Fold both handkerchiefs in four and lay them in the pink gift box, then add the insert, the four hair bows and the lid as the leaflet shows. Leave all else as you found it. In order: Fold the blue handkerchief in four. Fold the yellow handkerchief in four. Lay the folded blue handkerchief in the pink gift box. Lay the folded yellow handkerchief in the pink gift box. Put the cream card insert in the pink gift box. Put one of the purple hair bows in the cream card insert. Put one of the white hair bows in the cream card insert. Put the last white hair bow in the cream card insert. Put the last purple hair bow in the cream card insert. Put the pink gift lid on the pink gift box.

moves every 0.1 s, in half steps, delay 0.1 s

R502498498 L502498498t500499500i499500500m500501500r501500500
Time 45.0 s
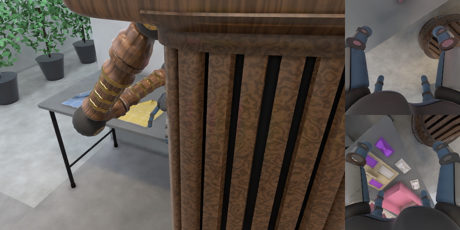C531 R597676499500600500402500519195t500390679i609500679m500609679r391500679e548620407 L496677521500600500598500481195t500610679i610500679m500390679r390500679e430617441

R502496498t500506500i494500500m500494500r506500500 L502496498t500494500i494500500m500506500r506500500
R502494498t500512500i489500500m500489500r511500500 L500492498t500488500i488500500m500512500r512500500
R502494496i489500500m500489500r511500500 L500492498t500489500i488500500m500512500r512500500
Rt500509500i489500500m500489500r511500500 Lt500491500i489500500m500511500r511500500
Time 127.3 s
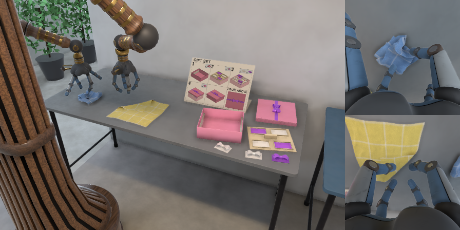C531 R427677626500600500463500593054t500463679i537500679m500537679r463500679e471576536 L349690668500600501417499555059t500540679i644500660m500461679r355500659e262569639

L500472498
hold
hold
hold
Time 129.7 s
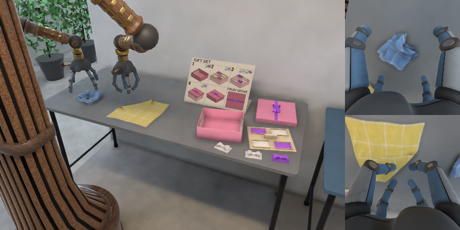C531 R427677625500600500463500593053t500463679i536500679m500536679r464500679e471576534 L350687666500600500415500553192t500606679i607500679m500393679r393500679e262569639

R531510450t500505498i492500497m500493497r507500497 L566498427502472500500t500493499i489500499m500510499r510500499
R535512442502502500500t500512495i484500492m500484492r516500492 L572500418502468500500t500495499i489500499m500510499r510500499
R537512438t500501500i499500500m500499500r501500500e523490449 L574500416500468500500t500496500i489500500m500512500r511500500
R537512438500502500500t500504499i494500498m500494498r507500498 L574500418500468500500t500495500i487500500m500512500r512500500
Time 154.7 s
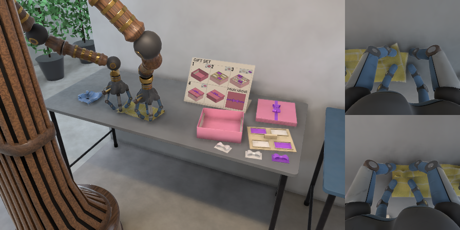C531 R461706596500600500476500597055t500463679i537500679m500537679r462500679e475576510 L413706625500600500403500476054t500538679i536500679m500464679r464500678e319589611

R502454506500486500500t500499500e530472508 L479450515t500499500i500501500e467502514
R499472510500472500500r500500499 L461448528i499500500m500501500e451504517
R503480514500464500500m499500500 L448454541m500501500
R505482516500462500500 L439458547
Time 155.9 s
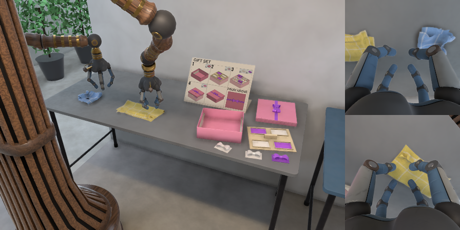C531 R465691605500600500417500556056t500462679i538500679m500538679r462500679e489559524 L381678651501600500403501476054t500537679i537500679m500463679r464500678e283591615

R500492504500490500500 L483490511
R500496500 L494496502
R500498498500500500500 L498498498
hold
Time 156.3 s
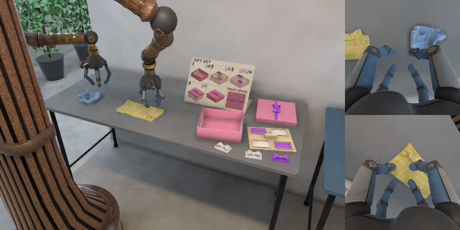C531 R465691606500600500415500552056t500462679i538500679m500538679r462500679e490558525 L379677652500600500403500476054t500537679i537500679m500463679r464500678e282590615

hold
hold
Rr499500501
Rt500490503i515500504m500510503r486500504
Rt500466507i545500506m500533506r451500506
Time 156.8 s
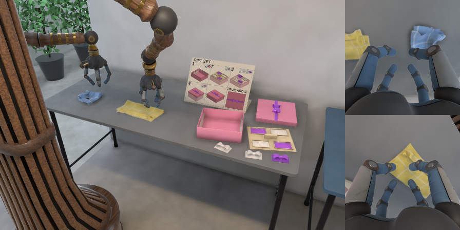C531 R466691606500600500415500552059t500461680i540500680m500539680r459500680e490558525 L379677652500600500403500476054t500537679i537500679m500463679r464500678e282590616

Rt500444504i579500496m500554503r419500494
Rt500444498i585500481m500558498r419500483
Rt500462494i558500480m500544494r444500480
Rt500479494i528500484r473500486
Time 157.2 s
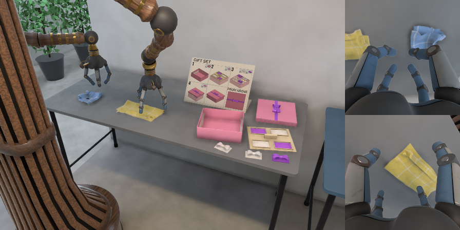C531 R466691606500600500415500552182t500399682i628500671m500600682r374500671e490558525 L379677652500600500403500476054t500537679i537500679m500463679r464500678e282590616

Rt500490497i515500489r485500489
Ri512500490r488500490
Rr490500492
Rt500508500m500498499
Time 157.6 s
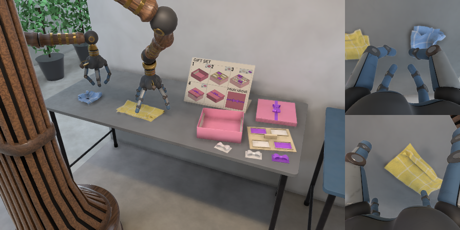C531 R466691606500600500415500552195t500389679i644500659m500609679r356500659e490558525 L379677652500600500403500476054t500537679i537500679m500463679r464500678e282590616

R498500498t500513500m500492499
R498504498t500512500m500489500
R496506498t500509500m500489500
R496506498t500506500m500488500
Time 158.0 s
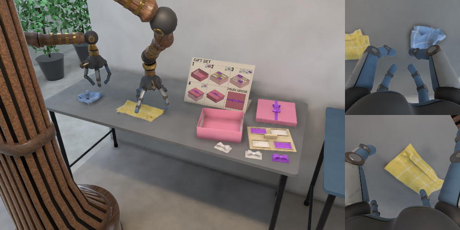C531 R465692605500600500415500552174t500404679i646500657m500597679r354500657e490558525 L379677652500600500403500476054t500537679i537500679m500463679r464500678e282590616

R498506498t500505500m500489500
R498506498t500505500m500489500
R498508498t500506500m500489500
R498510496t500507500m500489500
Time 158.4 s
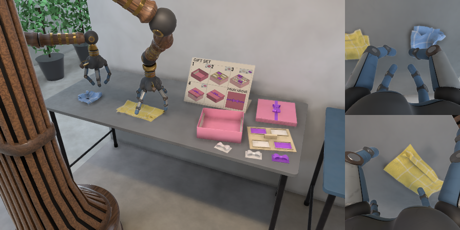C531 R466694605500600500415500552156t500410679i646500657m500585679r354500657e489559526 L379677652500600500403500476054t500537679i537500679m500463679r464500678e282590616

R498510496t500508500m500488500
R496512496500498500500t500508500m500488500
R496512496t500508500m500488500
R498512498t500508500m500488500
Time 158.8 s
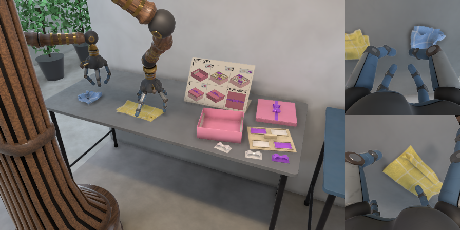C531 R465697605499600500414500552132t500419679i646500657m500571679r354500657e488561526 L379677652500600500403500476054t500537679i537500679m500463679r464500678e282590616

R498512498t500508500m500488500
R496510498t500508500m500488500
R498510496t500508500m500488500
R498508496500500498500t500511500m500488500
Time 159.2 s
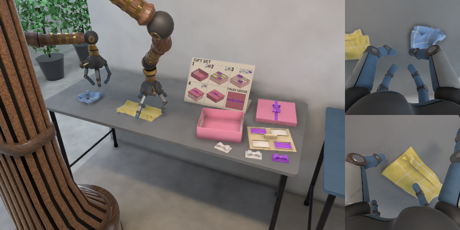C531 R466700604500600500414500551108t500429679i646500657m500557679r354500657e486562526 L379677652500600500403500476054t500537679i537500679m500463679r464500678e282590616

R498508498t500512500m500487500
R496506498t500512500m500487500
R496506498t500513500m500487500
R498504496t500513500m500494500
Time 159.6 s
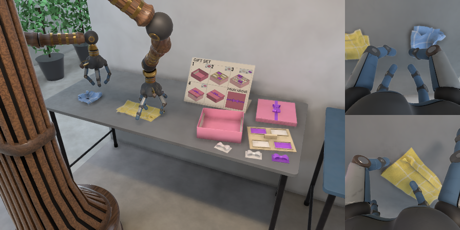C531 R466702604500600500414500551079t500444679i646500657m500543679r354500657e485563527 L379677652500600500403500476054t500537679i537500679m500463679r464500678e282590616

R498502498t500513500m500495500
R498502498t500513500
Rt500503499i499500501m500493498r501500501
Rt500510496i495500504m500482493r506500505
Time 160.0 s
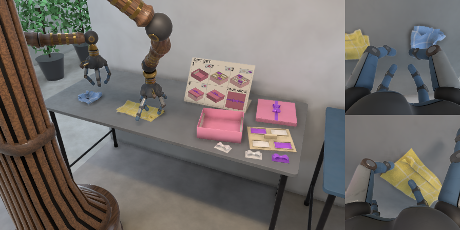C531 R465702604500600500414500551059t500459679i646500657m500537679r354500657e485564527 L379677652500600500403500476054t500537679i537500679m500463679r464500678e282590616

Rt500502499i501500500m500499499r501500500
Rt500510498i498500502m500493497r503500502
R498500500t500498502i503500498m500510504r496500497
R498508500t500499502r497500498
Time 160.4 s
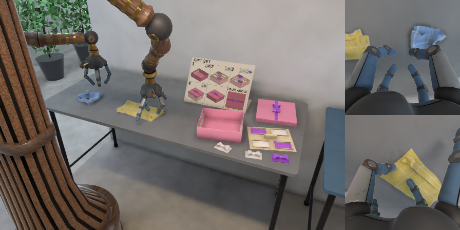C531 R466703604500600500414500551045t500465677i645500659m500530676r356500659e485564527 L379677652500600500403500476054t500537679i537500679m500463679r464500678e282590616

R498518498t500497502
R498522498
R498518498
R496510500
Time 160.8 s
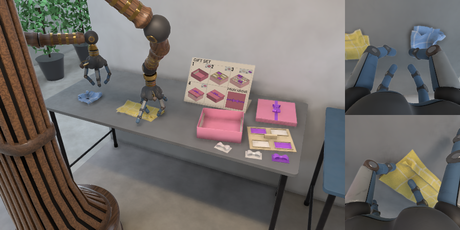C531 R466707604500600500414500551054t500462679i646500657m500536678r354500658e482566528 L379677652500600500403500476054t500537679i537500679m500463679r464500678e282590616

Rt500503500m500498501
Rt500505500m500496501
R496506500t500505500
R494506502t500505500m500496501
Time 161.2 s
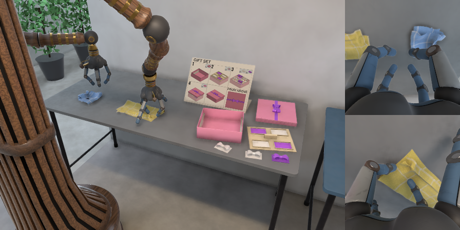C531 R465707604500600500414500552046t500466679i646500657m500532678r354500658e482566528 L379677652500600500403500476054t500537679i537500679m500463679r464500678e282590616

Rt500505500m500496501
R494504500t500505500m500496501
R494504500t500505500m500496501
R494504500t500505500m500496501
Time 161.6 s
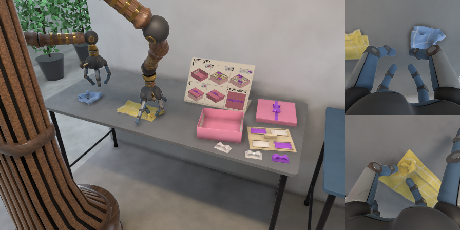C531 R465707604500600500414500552035t500472679i646500657m500526678r354500658e482567529 L379677652500600500403500476054t500537679i537500679m500463679r464500678e282590616

R494504500t500505500m500496501
R494504500t500505500m500496501
R494504502t500505500m500496501
R494504502t500505500m500496501
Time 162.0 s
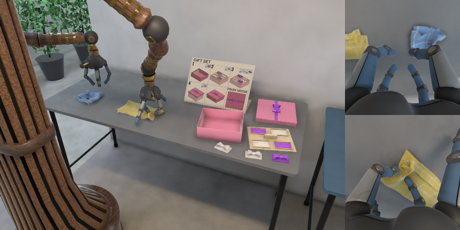C531 R464707605500600500414500552022t500478679i646500657m500520678r354500658e482567529 L379677652500600500403500476054t500537679i537500679m500463679r464500678e282590616

R494504500t500505500m500497501
R494504500t500505500m500497501
R494504500t500504500m500497501
R494504500t500504500m500497501
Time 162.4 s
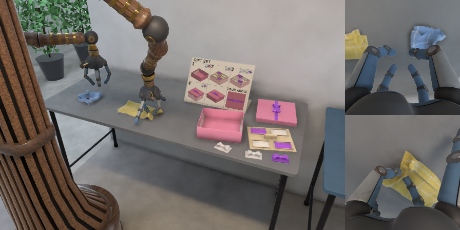C531 R463707605500600500414500551009t500484679i646500657m500513678r354500658e481567530 L379677652500600500403500476054t500537679i537500679m500463679r464500678e282590616

R494504500t500504500m500497501
R494504500t500504500m500497501
R494504502t500504500m500497501e497500512
Rt500504500m500497501
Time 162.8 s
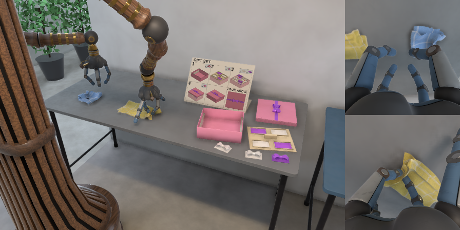C531 R462707606500600500414500552001t500488679i646500657m500509678r354500658e481567530 L379677652500600500403500476054t500537679i537500679m500463679r464500678e282591616

R496506500t500505500m500495502
R496506500t500505497m500494497r501500500
Rt500517490i496500503m500479486r505500504
Rt500528482i492500506m500466473r508500506
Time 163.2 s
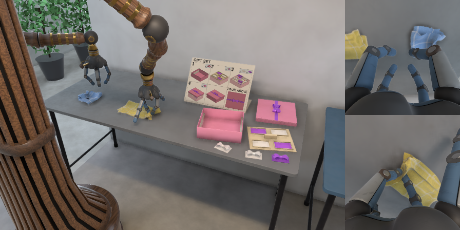C531 R462707606500600500414500552000t500488680i644500659m500507679r357500660e482567531 L379677652500600500403500476054t500537679i537500679m500463679r464500678e282591616

Rt500531480i492500507m500462470r508500506
Rt500530480i492500506r508500506
R496504498i492500506r508500506
R496488500498500496500i492500506r508500505
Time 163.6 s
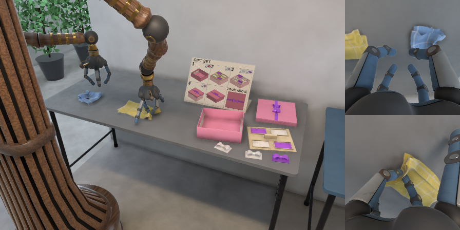C531 R462707606500600500414500552000t500488680i635500666m500508679r365500666e482567531 L379677652500600500403500476054t500537679i537500679m500463679r464500678e282591616

R496470500494500492500i492500505r508500505
R496452500495500490500i492500505m500462469r508500505
R496446500495500488500i493500504r508500504
R498450500493500488500i493500504r508500504
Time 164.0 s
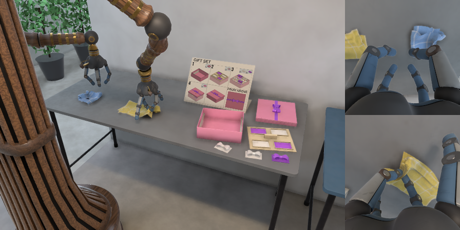C531 R462698606508600496415509551000t500488680i626500672m500508679r375500672e485563532 L379677652500600500403500476054t500537679i537500679m500463679r464500678e282591616

R496460500492498492500i494500503r507500504
R496478500496500496500i495500503r505500503
Ri496500502r505500503
R498498498i496500501
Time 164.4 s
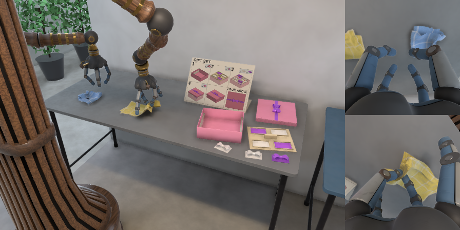C531 R462693606512599493415514551000t500488680i620500676m500507679r382500676e486561534 L379677652500600500403500476054t500537679i537500679m500463679r464500678e282591616

Ri498500500
Ri498500501
Ri498500501
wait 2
R500470498496500492500
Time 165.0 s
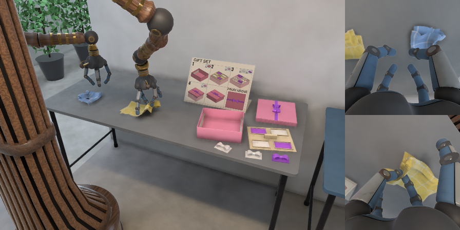C531 R462693606512599493415514551000t500488680i616500677m500507679r384500677e486561534 L379677652500600500403500476054t500537679i537500679m500463679r464500678e282591616

R504440494491500486500e517468525
R508414492489500481500e522454533
R512398493485500477500
R512390493483500475500
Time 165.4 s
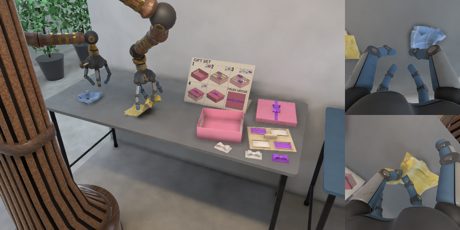C531 R464678605523597487417526550000t500488680i615500677m500507679r384500677e491551538 L379677652500600500403500476054t500537679i537500679m500463679r464500678e282590616

R513390491483500475500
R511390491483500475500
R504400494485500475500e505456554
R473450513489500483500
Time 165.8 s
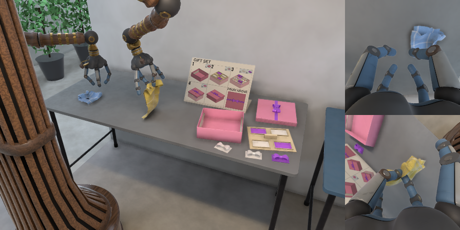C531 R467654603539589477424546546000t500488680i615500677m500507679r384500677e494541546 L379677652500600500403500476054t500537679i537500679m500463679r464500678e282591615

R442504533
R424540544
R420554546502500502500
R420558546507500512500
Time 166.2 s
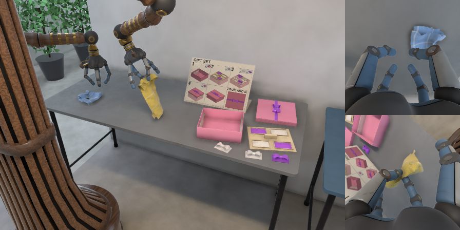C531 R455657610543586474426551544000t500488680i615500677m500507679r384500677e483549559 L379677652500600500403500476054t500537679i537500679m500463679r464500678e282591616

R424560542515498523500e463538512
R428564540519498527500e472536495
R434568537521500529500e477540483
R448576529522500533500e486542467
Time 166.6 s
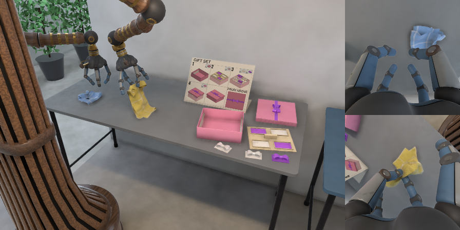C531 R436673621526595484418531549000t500488680i615500677m500507679r384500677e476558560 L379677652500600500403500476054t500537679i537500679m500463679r464500678e282590615

R467576520522500533500
R496564502519500527500
R519546487515500521500
R519524487
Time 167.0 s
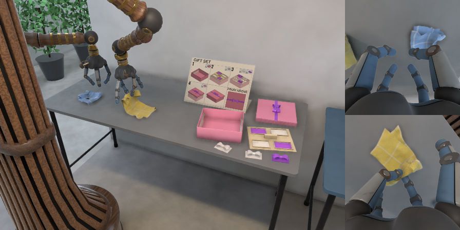C531 R433687623508599494415510551000t500488680i615500677m500507679r384500677e476565549 L379677653500600500403500476054t500537679i537500679m500463679r464500678e282591615

R506506494
hold
R500496500502500500500
hold
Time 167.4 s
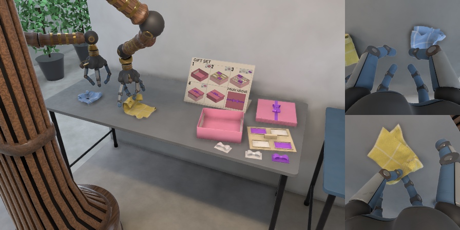C531 R434689622505600497414506551000t500488680i615500677m500507679r384500677e477565547 L379677652500600500403500476054t500537679i537500679m500463679r464500678e282591615

hold
hold
R498500498
R508502492
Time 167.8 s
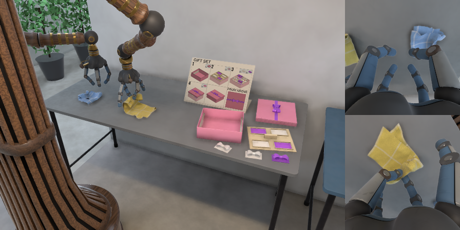C531 R434689622505600498414506552000t500488680i615500677m500507679r384500677e477565547 L379677652500600500403500476054t500537679i537500679m500463679r464500678e282591615

R525506481500500502500
R541512472502500504500
R552514467
R558514465502500502500
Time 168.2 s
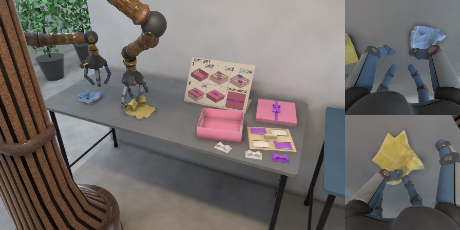C531 R443691617503600498414504551000t500488680i615500677m500508679r384500677e480565540 L379677652500600500403500476054t500537679i537500679m500463679r464500678e282591615

R556516463502500504500e522488467
R554518465502500504500
R552520469502500502500
R535528478
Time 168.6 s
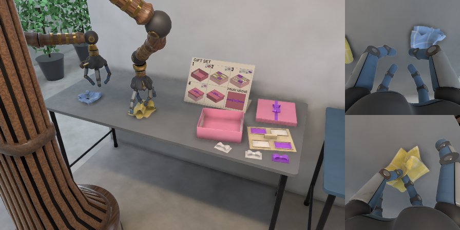C531 R455696610501600500414501551000t500488680i615500677m500508679r384500677e485563532 L379677652500600500403500476054t500537679i537500679m500463679r464500678e282591615

R513538489
R496544498500500500500
R492540502
R494528502t500525483i503500499m500467474r497500499
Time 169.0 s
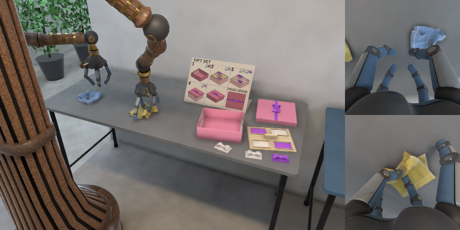C531 R456705609500600500414500551000t500488680i615500677m500508679r384500677e480567533 L379677652500600500403500476054t500537679i537500679m500463679r464500678e282590616

R500510498t500504493i515500492m500492489r486500493
R502502496t500481498i521500488m500522499r476500486
R504502496t500473500i521500487m500531501r478500486
R504498496t500472501i517500487m500535503r482500486
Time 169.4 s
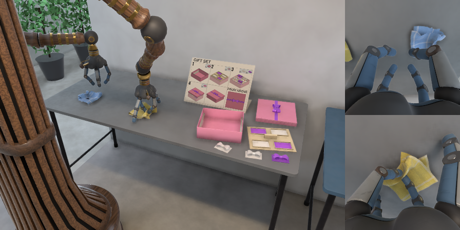C531 R457707609500600500414500551026t500475678i634500667m500520677r363500665e480568533 L379677652500600500403500476054t500537679i537500679m500463679r464500678e282591616

R502498496t500485501i512500490m500521502r493500494
R502498494m500512501r495500496
R502498494i504500497m500506501r495500496
R502498496m500505501
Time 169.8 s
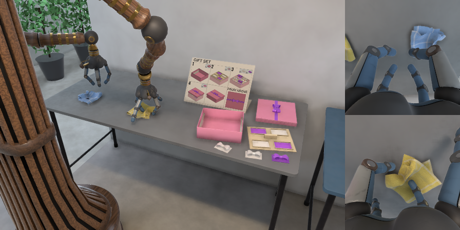C531 R458707608500600500414500551062t500459679i646500657m500541678r356500659e480568532 L379677652500600500403500476054t500537679i537500679m500463679r464500678e282590616

R504498496t500501500
R504500496m501502501
R504500496r498500498
R504500496m501499501
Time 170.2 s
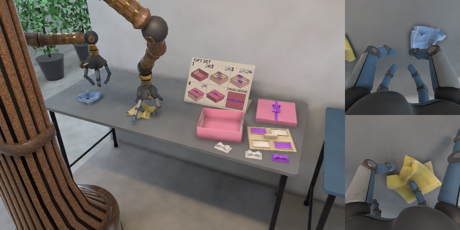C531 R459707608500600500414500551064t500460679i646500657m500544679r356500659e481567532 L379677652500600500403500476054t500537679i537500679m500463679r464500678e282590616

R504500494m500498501
R504500494m500497501
R504500496r497500497
R504500496m500498500
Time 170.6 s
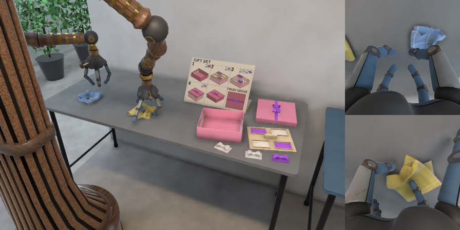C531 R460707607500600500414500551061t500460679i646500657m500541679r356500660e481567531 L379677652500600500403500476054t500537679i537500679m500463679r464500678e282590616

R506500494m500498500
hold
hold
R500500498
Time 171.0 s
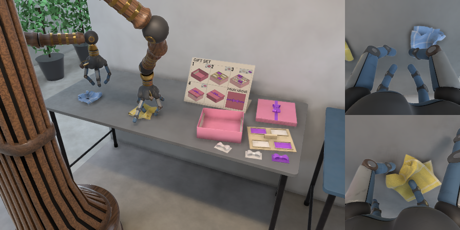C531 R461707606500600500414500551059t500460679i646500657m500539679r356500660e481567530 L379677652500600500403500476054t500537679i537500679m500463679r464500678e282590616

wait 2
R500476498
R500452498
R500434500e532464494
R496426500
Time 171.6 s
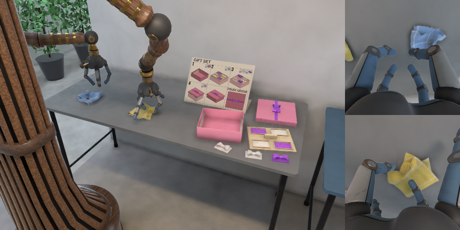C531 R461698606500600500414500551059t500460679i646500658m500539679r356500660e486562528 L379677652500600500403500476054t500537679i537500679m500463679r464500678e282591616

R498434500
R498450498
R496472498
R496490500
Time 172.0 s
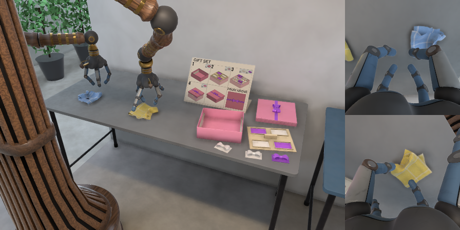C531 R461687606500600500414500551059t500460679i646500658m500539679r356500660e491557526 L379677652500600500403500476054t500537679i537500679m500463679r464500678e282591616

R498498500
hold
Rt500499500m500501500
Rt500490503i495500504m500510502r502500501
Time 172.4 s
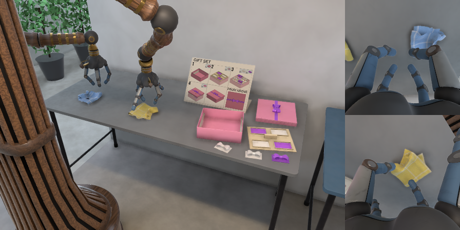C531 R461687606500600500414500551060t500460679i646500658m500539679r356500660e491557526 L379677652500600500403500476054t500537679i537500679m500463679r464500678e282591616

Rt500471506i484500512m500533506r513500509
Rt500450504i472500518m500552503r521500514
Rt500442498i469500517m500558498r526500514
Rt500460495m500543494
